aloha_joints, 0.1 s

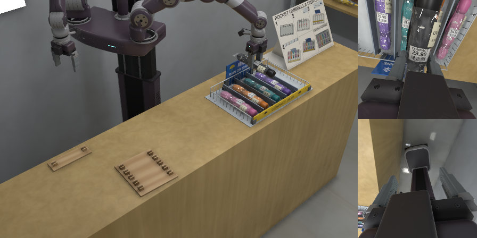R joints -27 14 20 115 0 31 27, 346 -38 1209, 0 0 -100, 0 -100 0, 94. L joints 115 51 18 58 -1 53 -46, -161 663 1140, -1 -1 -100, 93 -37 -1, 47. Torso joints 956. Base. Camera 1603 1191 2277, -68 -36 -63, -46 89 -1
[2.002, 0.899, 0.311, 1.016, -0.015, 0.918, -0.801, 0.50, -0.477, 0.239, 0.348, 2.014, 0.001, 0.542, 0.476, 1.00, 0.956, 0.000, 0.000, 0.000]

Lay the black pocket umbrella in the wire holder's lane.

[2.001, 0.892, 0.314, 1.022, -0.016, 0.915, -0.799, 0.39, -0.473, 0.240, 0.348, 2.013, 0.002, 0.541, 0.472, 1.00, 0.956, -0.057, 0.022, 0.001]
